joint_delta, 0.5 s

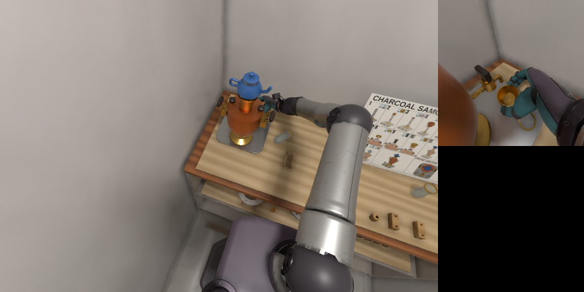R joints 3 82 21 53 52 36 -54, 702 245 72, -28 60 -75, 91 41 -2, 51, tips 15 12 124, 24 78 125, 6 78 125, -10 43 56, -22 42 51. Torso joints 747. Base. Camera 8 178 857, 48 18 -86, 35 -94 0

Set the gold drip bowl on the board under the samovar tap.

R476522503471501486512485t500519498i499490499m500493498r500500500l501499501 B500500500
